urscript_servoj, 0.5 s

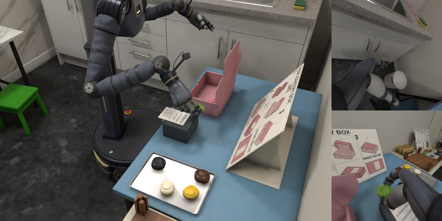R joints -16 33 18 128 4 -76 86, 453 -451 128, 56 11 -82, 32 -94 9, 34, tips 15 21 124, 23 70 125, 7 70 125, -10 40 65, -22 39 58. L joints -15 31 -3 139 3 -77 129, 454 275 132, 73 -46 -50, -26 -87 42, 96, tips 15 12 123, 24 -105 124, 6 -106 125, -10 -40 66, -22 -39 60. Torso joints 680. Base. Camera 515 -1378 890, -15 75 -64, 98 17 -3
servoj([-0.2714, 0.5736, 0.3138, 2.2423, 0.0718, -1.3235, 1.5044]) # right
rq_move(164) # right
set_thumb([0.015, 0.021, 0.124]) # right
set_index([0.023, 0.070, 0.125]) # right
set_middle([0.007, 0.070, 0.125]) # right
set_ring([-0.010, 0.040, 0.065]) # right
set_little([-0.022, 0.039, 0.058]) # right
servoj([-0.2562, 0.5464, -0.0521, 2.4266, 0.0522, -1.3383, 2.2491]) # left
rq_move(0) # left
set_thumb([0.015, 0.012, 0.123]) # left
set_index([0.024, -0.105, 0.124]) # left
set_middle([0.006, -0.106, 0.125]) # left
set_ring([-0.010, -0.040, 0.066]) # left
set_little([-0.022, -0.039, 0.060]) # left
set_torso([0.680])
set_base([0.000, 0.000, 0.0000])

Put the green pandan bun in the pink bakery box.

servoj([0.0021, 0.4306, -0.1172, 2.2670, -0.2481, -1.6120, 1.5787]) # right
rq_move(169) # right
set_thumb([0.015, 0.022, 0.124]) # right
set_index([0.023, 0.070, 0.124]) # right
set_middle([0.007, 0.069, 0.125]) # right
set_ring([-0.010, 0.040, 0.064]) # right
set_little([-0.021, 0.039, 0.058]) # right
servoj([-0.2556, 0.5471, -0.0513, 2.4273, 0.0537, -1.3387, 2.2488]) # left
set_index([0.024, -0.106, 0.124]) # left
set_middle([0.005, -0.106, 0.125]) # left
set_little([-0.021, -0.039, 0.061]) # left
set_base([0.000, 0.000, 0.0001])
